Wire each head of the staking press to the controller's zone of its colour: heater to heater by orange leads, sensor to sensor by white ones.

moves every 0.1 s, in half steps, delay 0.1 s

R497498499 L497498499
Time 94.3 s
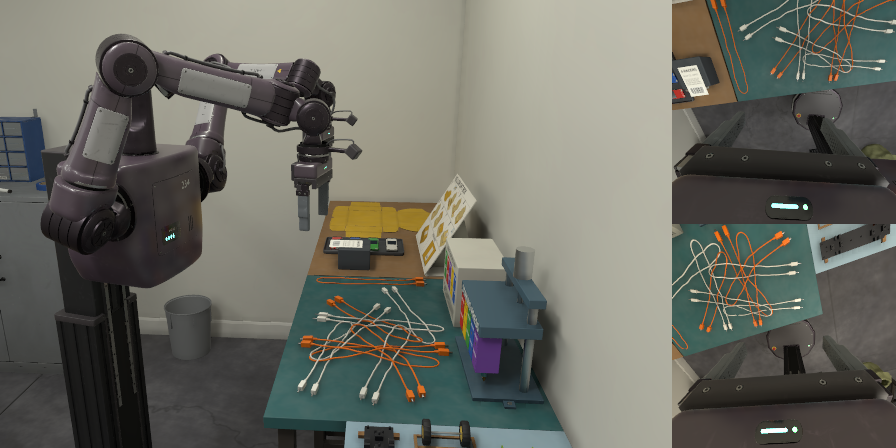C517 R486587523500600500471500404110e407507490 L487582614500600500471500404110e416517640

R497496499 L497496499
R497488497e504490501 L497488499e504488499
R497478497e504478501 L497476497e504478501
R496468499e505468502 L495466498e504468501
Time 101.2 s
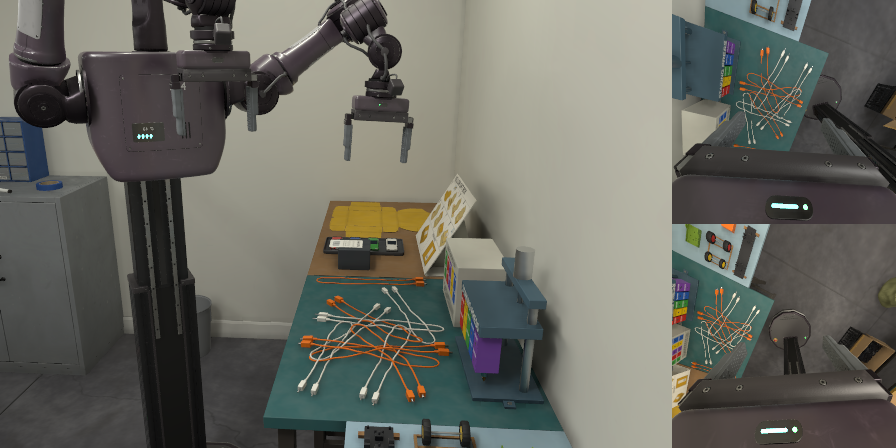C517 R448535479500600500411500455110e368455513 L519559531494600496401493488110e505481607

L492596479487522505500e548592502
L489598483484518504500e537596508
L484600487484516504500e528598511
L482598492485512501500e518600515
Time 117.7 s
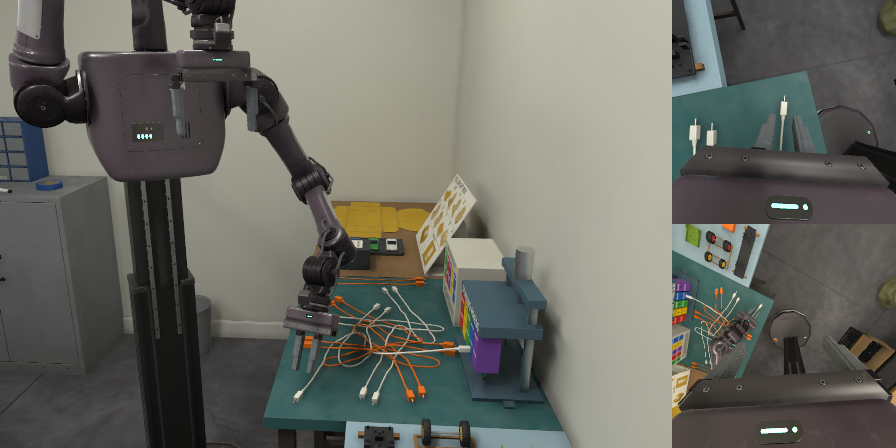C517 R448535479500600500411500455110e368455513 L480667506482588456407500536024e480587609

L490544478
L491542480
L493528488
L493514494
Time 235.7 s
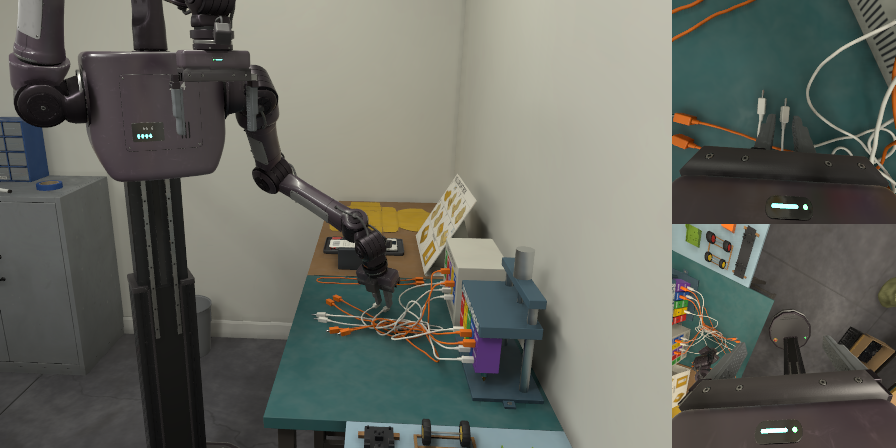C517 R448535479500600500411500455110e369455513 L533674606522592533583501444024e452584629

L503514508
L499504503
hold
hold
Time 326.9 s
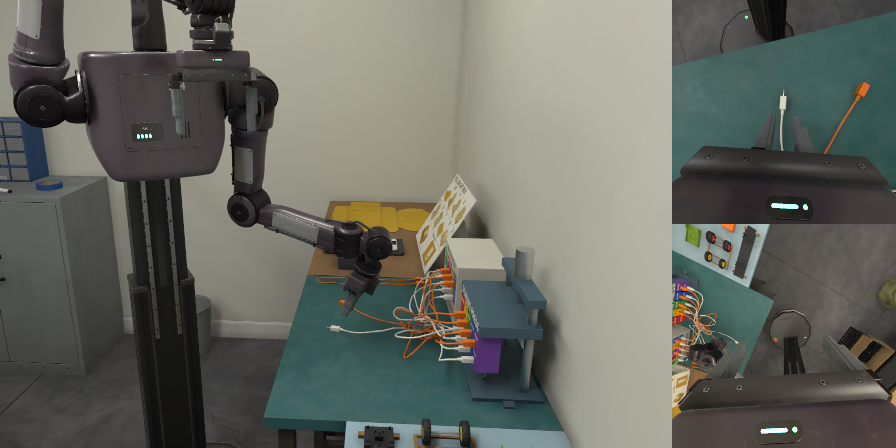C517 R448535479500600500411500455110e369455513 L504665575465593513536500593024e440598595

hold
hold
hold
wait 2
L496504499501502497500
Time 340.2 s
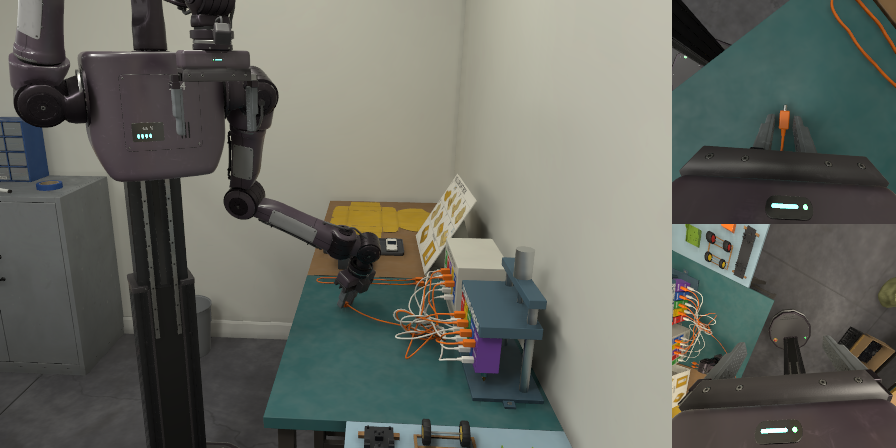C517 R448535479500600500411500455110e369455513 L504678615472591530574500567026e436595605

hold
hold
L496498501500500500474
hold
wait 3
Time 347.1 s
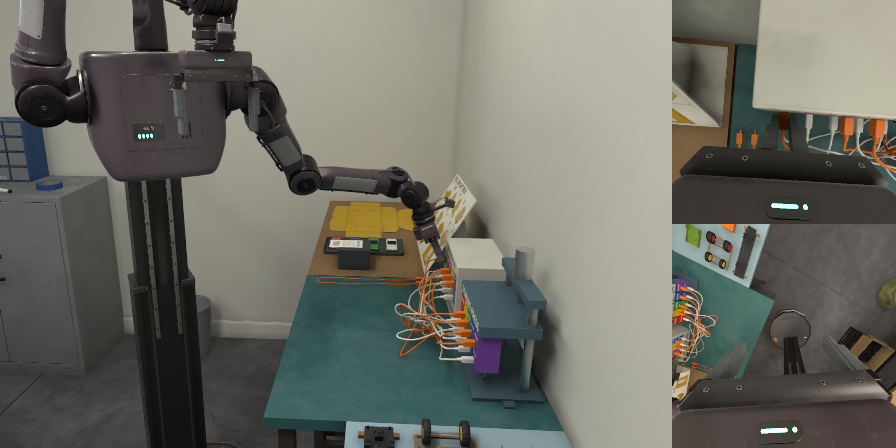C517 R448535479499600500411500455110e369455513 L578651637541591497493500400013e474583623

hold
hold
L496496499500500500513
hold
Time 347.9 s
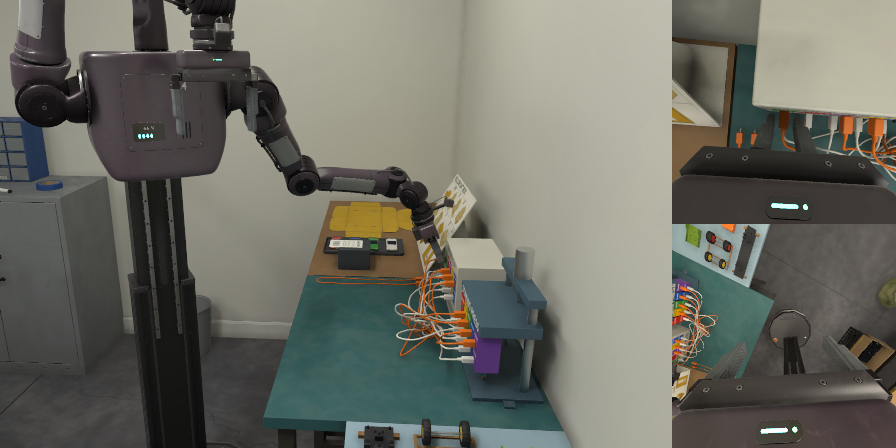C517 R447535479500600500411500455110e368455513 L578651637542591497493500400026e472583623

hold
L496494501
L487486500
L467470503
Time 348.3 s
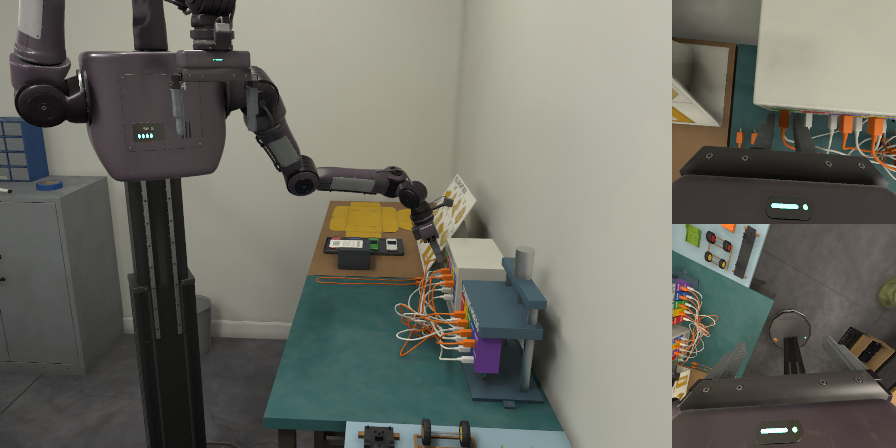C517 R448535479500600500411500455110e368455513 L577650637542591497493500400026e472583623

L447460507
L434472518501500502500
L429492528
L437518538499500503500
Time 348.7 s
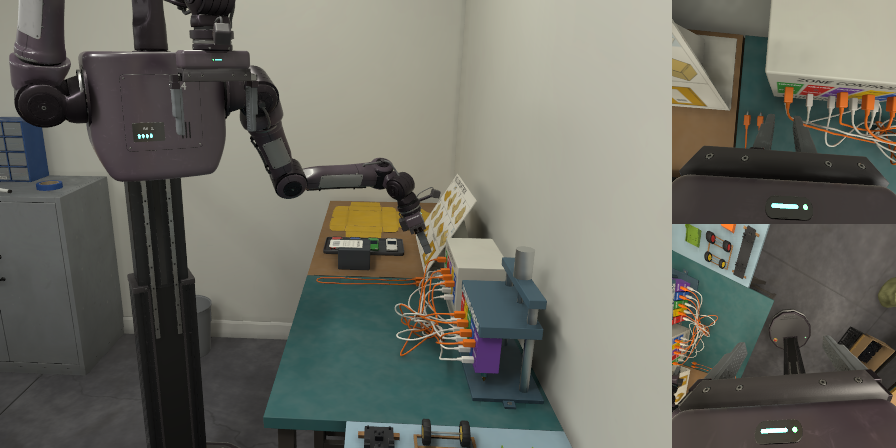C517 R447535479500600500411500455110e368455513 L566644640541591498493500400026e464586624

L449536546499502504500
L465542549499502504500
L477540547499500504500
L488534536
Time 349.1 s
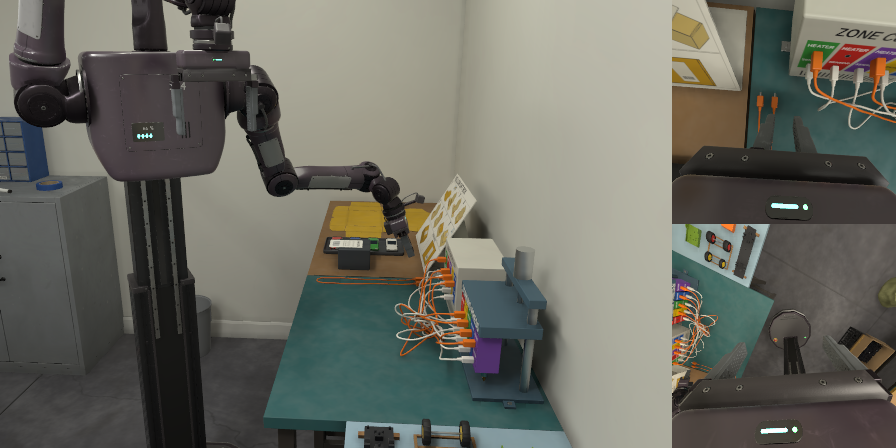C517 R448535479500600500411500455110e369455513 L556652650539592497492499400026e457585627

L493528526501500502500
L495516515
L495506504
L496502501
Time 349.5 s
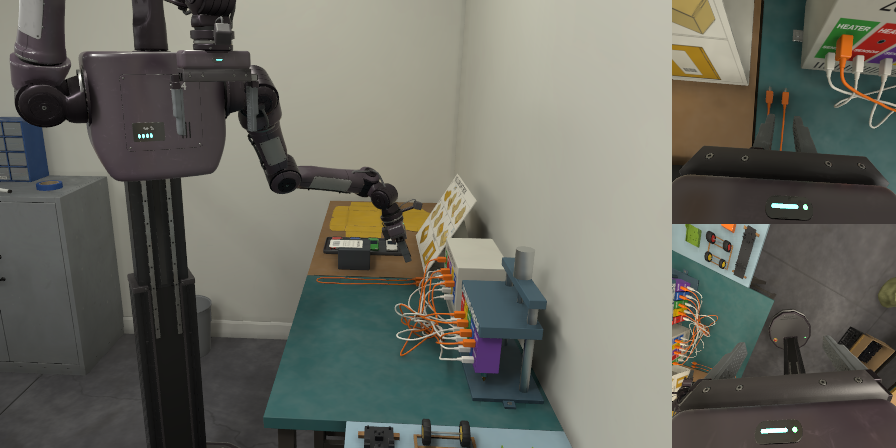C517 R448535479500600500411500455110e369455512 L556658654537593497493500400026e459583628

hold
hold
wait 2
L499504498501500497500
L506512498500500494500
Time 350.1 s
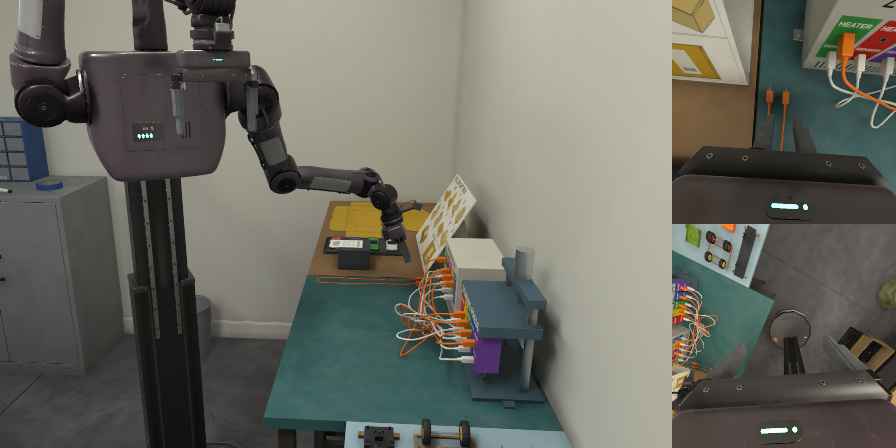C517 R448535479500600500411500455110e369455513 L555658655537593497493500400026e459583628

L514530497498498490500
L522546496499498485500
L526554495500498489500
L526554497502498493500
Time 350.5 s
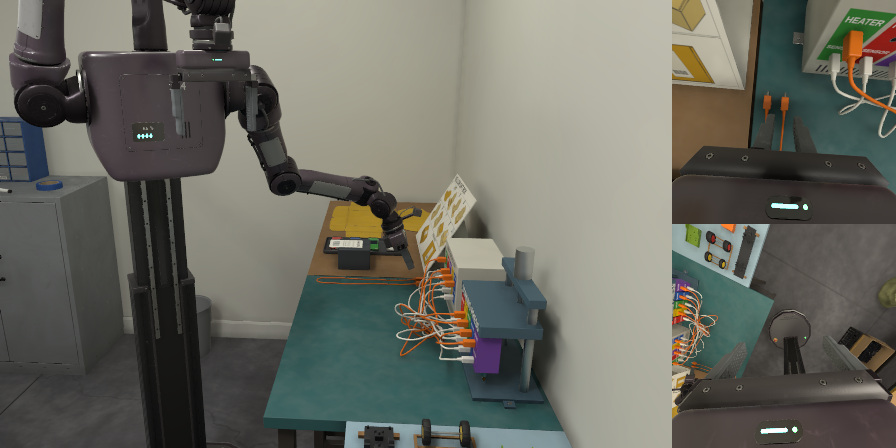C517 R448535479500600500411500455110e369455513 L559665654544590497493500400026e460585627

L525548499
L519540499499500498500
L511524500
L502512499
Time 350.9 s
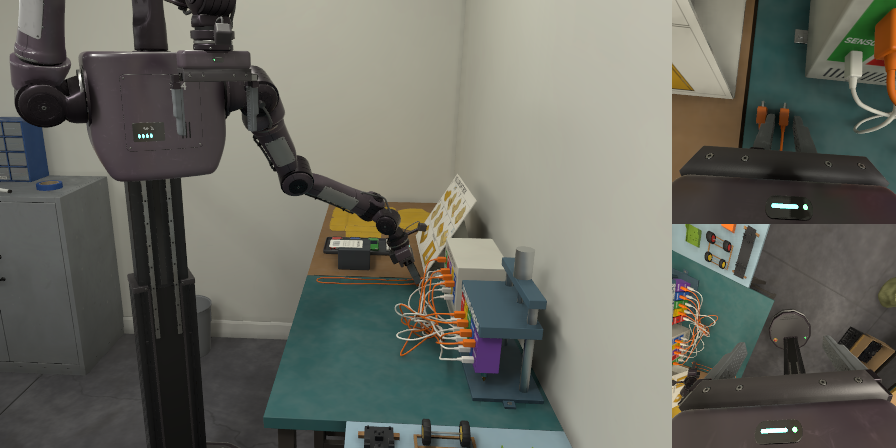C517 R448535479500600500411500455110e368455512 L565677653547588497494500400026e471583624

L498502501
hold
hold
hold
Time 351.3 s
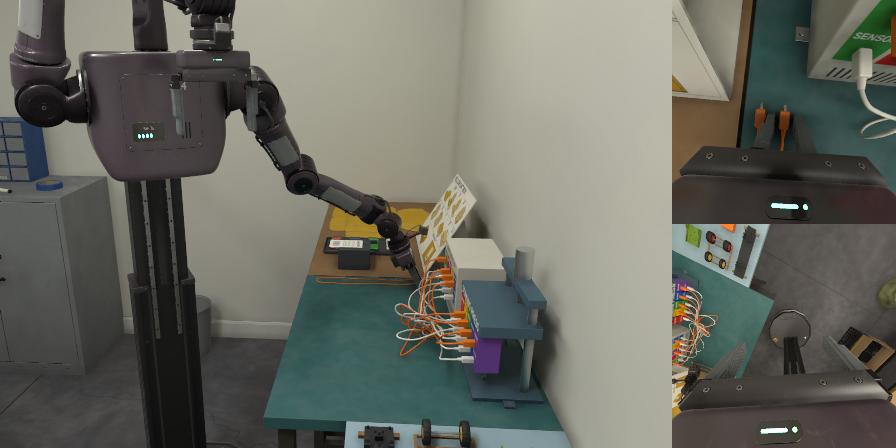C517 R448535479500600500411500455110e368455513 L565678653547588497494500400026e472583624

hold
L497498499500500500474
hold
hold
hold
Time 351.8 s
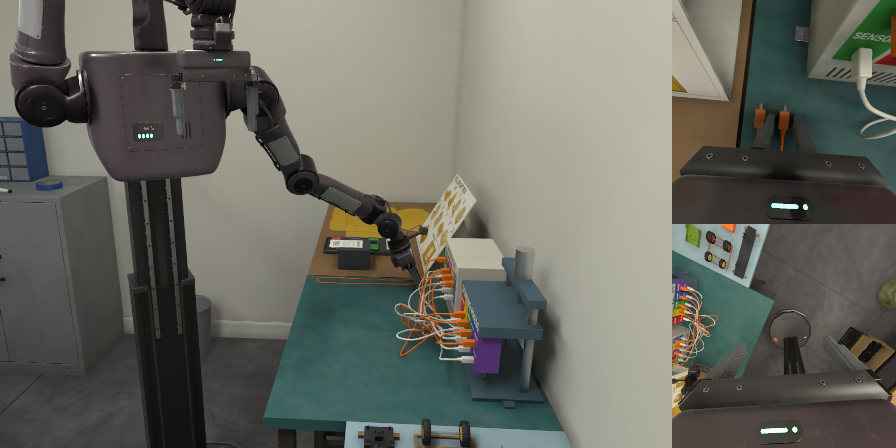C517 R448535479500600500411500455110e368455513 L565678653546589497494500400026e472583624

hold
hold
hold
hold
L496492501
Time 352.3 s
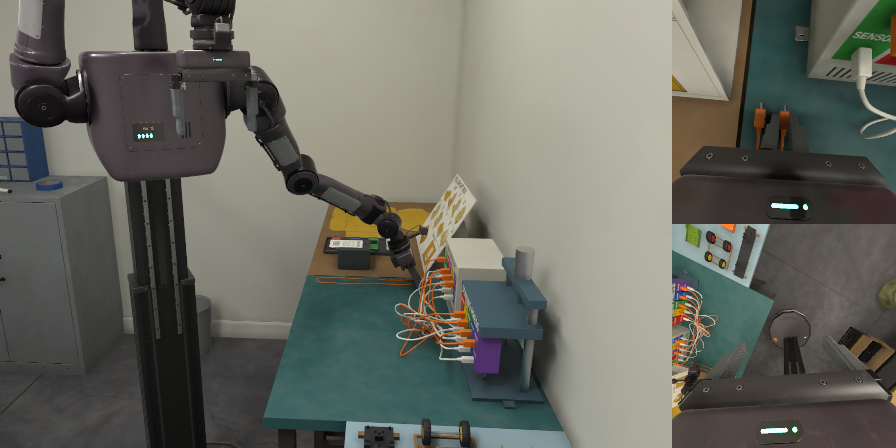C517 R448535479500600500411500455110e368455513 L565678653546589497494500400013e472583624

L492480501
L481458501
L465428498
L455404493e420516504
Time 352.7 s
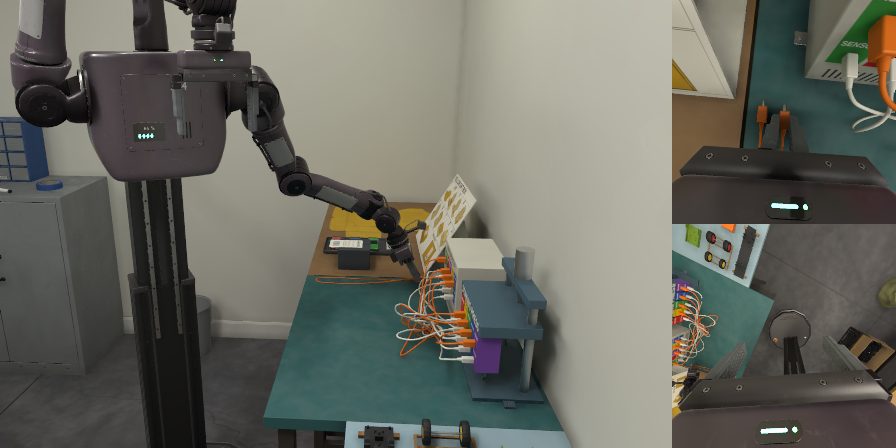C517 R448535479500600500411500455110e368455513 L562669653546589498494500400013e462585625

L448390479e421516495
L448388464499500498500
L467404450499502498500
L489428442499502498500
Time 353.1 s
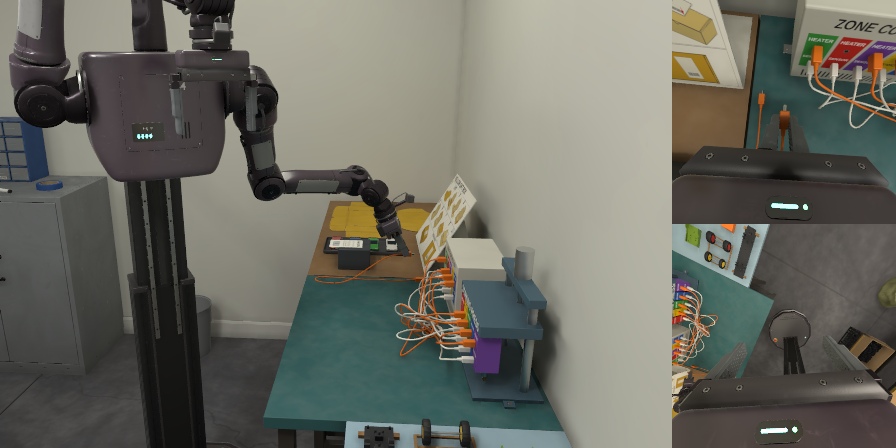C517 R447535479500600500411500455110e369455513 L552646646548588498494501400013e446588624

L519460436
L542488434497502499500
L562512437
L567532446499500498500
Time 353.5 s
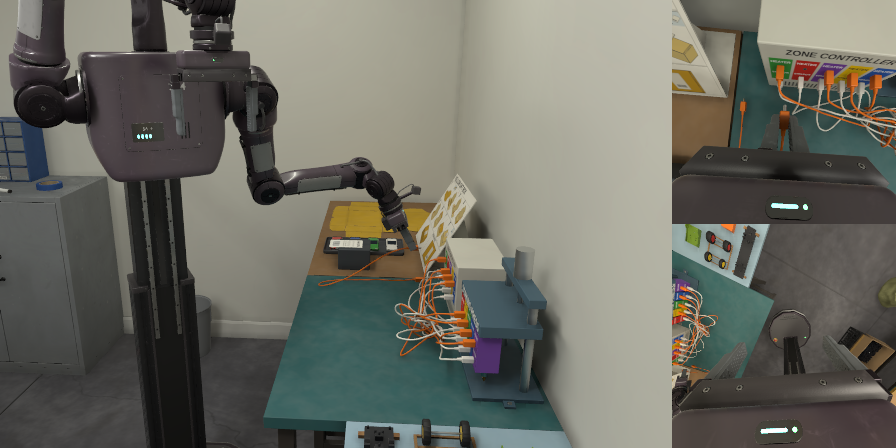C517 R448535479500600500411500455110e369455513 L558642633548588497493500400013e448590621

L558540462
L542540476
L522528490
L506512498
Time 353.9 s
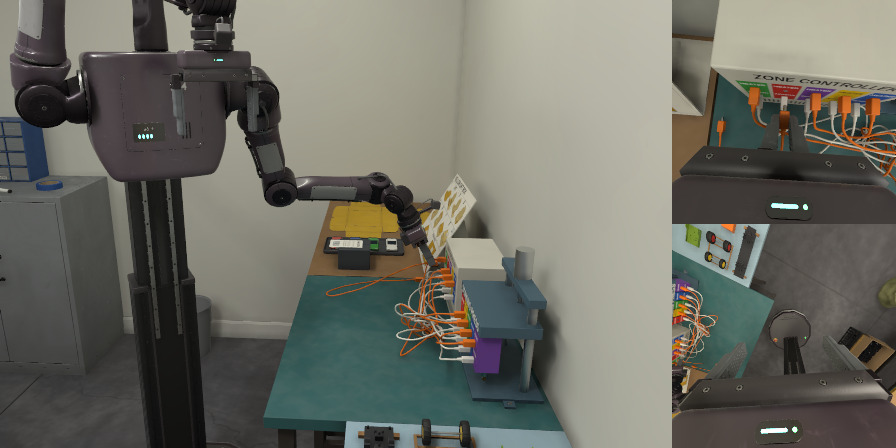C517 R448535479500600500411500455110e368455513 L570651625549587497493500400013e459590618

L498504501499500498500
hold
hold
hold
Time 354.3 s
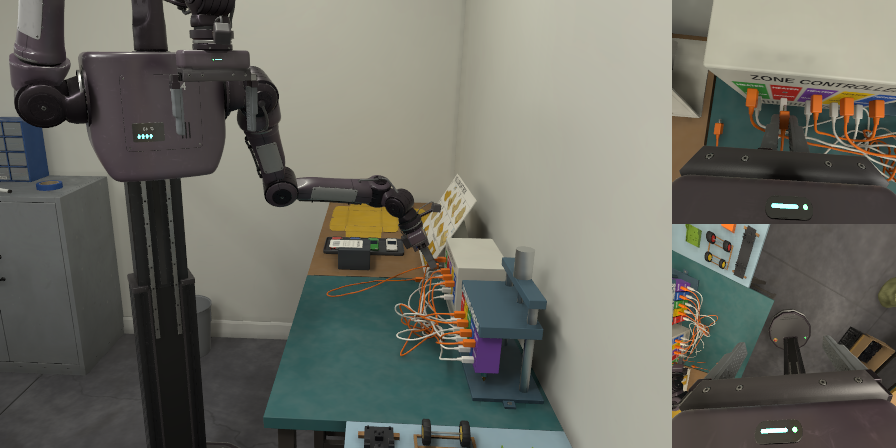C517 R448535479500600500411500455110e368455513 L570652625549587496493500400013e458590618

L498498501
hold
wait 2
L500494500
L503494501
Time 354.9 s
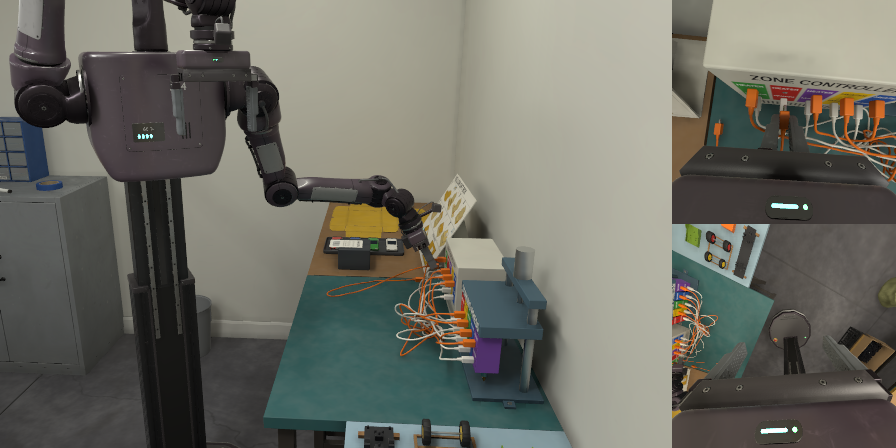C517 R448535479500600500411500455110e368455513 L571652625549587496493500400013e459590618

L507494502
L510496503
L511496502
L511496500
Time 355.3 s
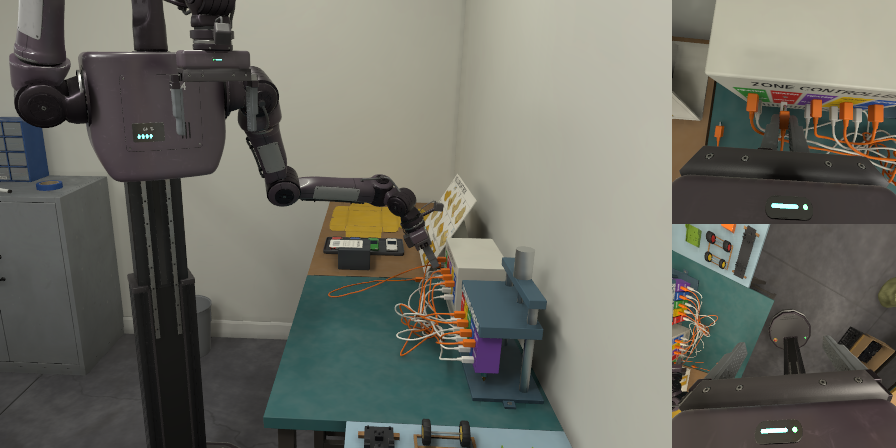C517 R448535479500600500411500455110e368455513 L572651625549587496493500400013e460590618

L510496498
L513498500
L515498499
L517496500
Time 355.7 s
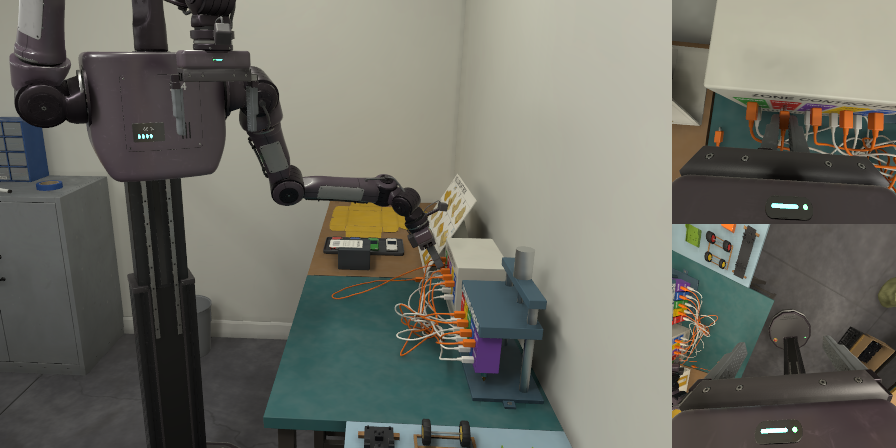C517 R448535479500600500411500455110e368455513 L576651625549587496493500400013e464589618

L521496499
L525496499
L527496499
L532498499501500496500
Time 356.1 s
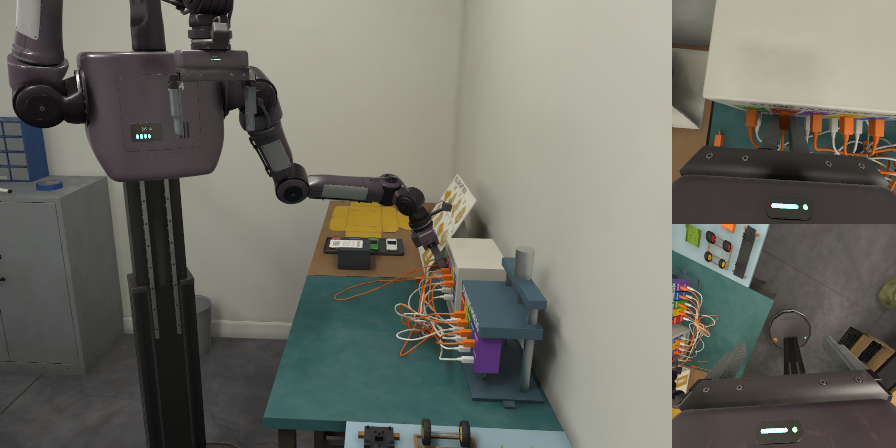C517 R447535479500600500411500455110e369455513 L577651625547588497493500400013e468588618

L533498498
L532498499
L523498500
L513498500
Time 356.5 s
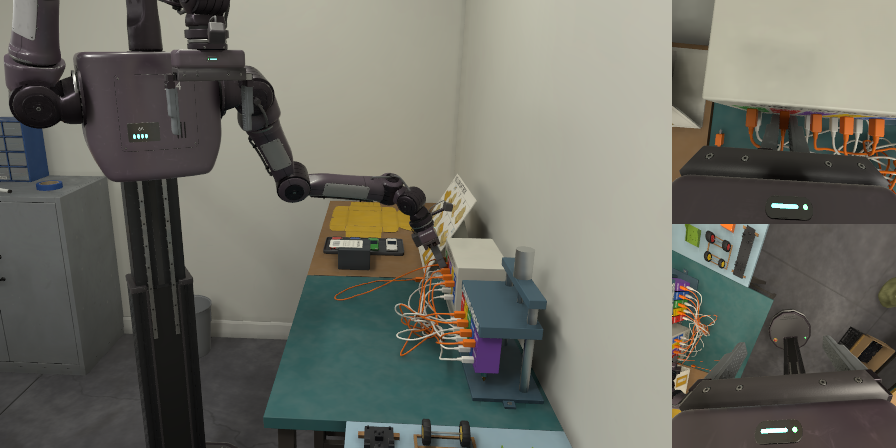C517 R446534479500600500411500455110e369455513 L577651625546589497493500400013e469587618

L502498499
L496498499
L496496499
L496496499
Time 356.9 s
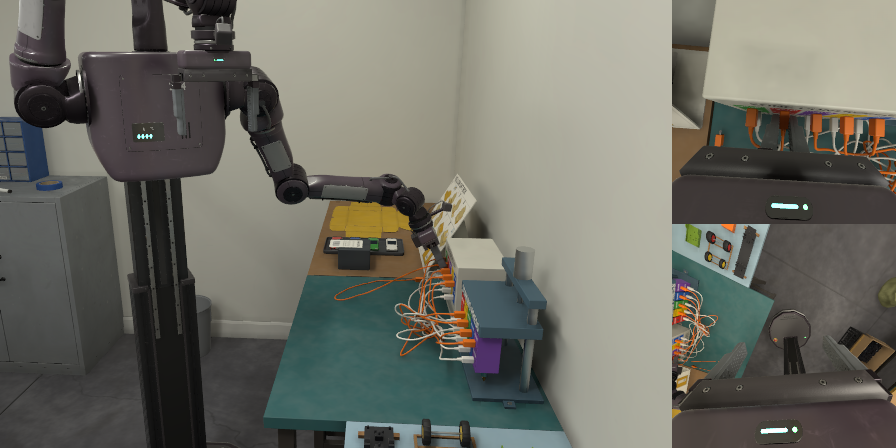C517 R448535479499600500411500455110e369455513 L577651625548587497493500400013e466588618

hold
hold
L496496499499500498513
hold
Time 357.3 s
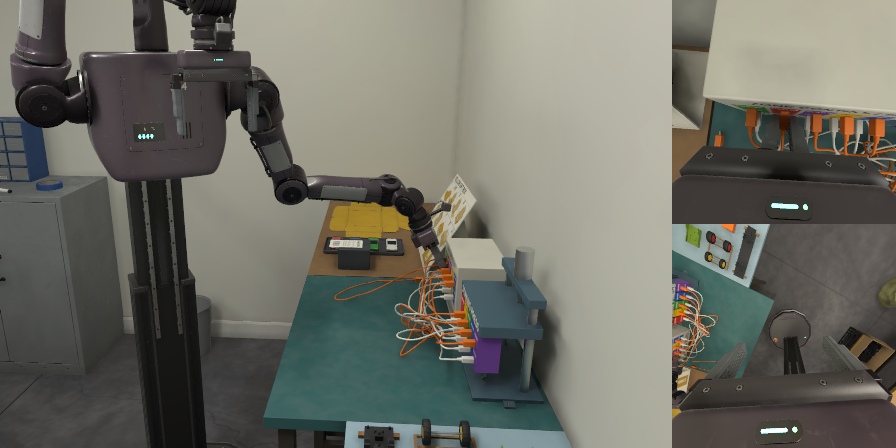C517 R448535479500600500411500455110e368455513 L577651625549587497493500400013e465589618

hold
hold
hold
hold
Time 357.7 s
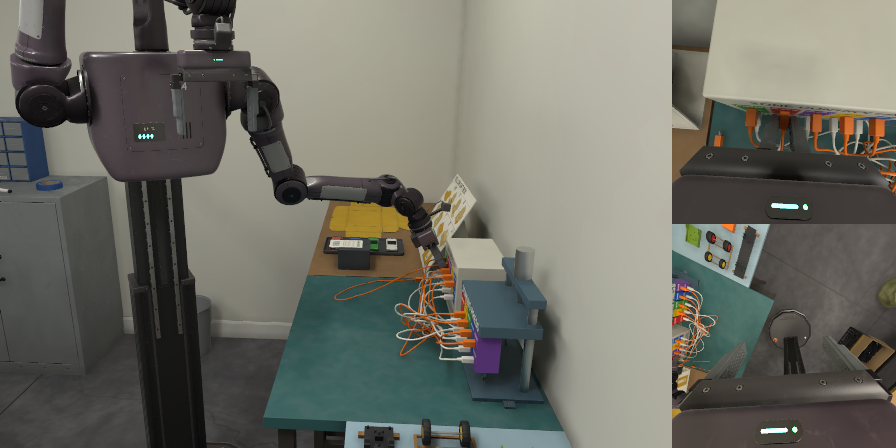C517 R448535479500600500411500455110e368455513 L577651625549587497493500400026e465589618

L496498501
L492492501
L484480502
L462460507
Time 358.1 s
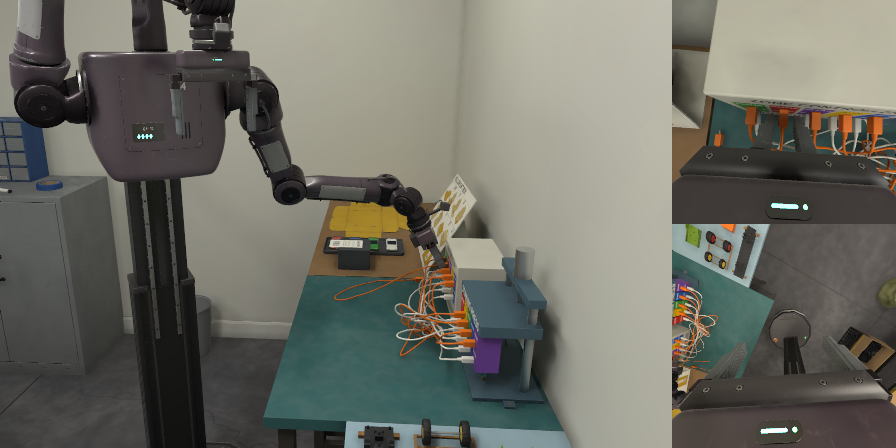C517 R448535479500600500411500455110e368455513 L576650625549587497493500400026e463589618

L442444515501500502500
L433454537499500504500
L431480561500502506500
L441512583499502509500
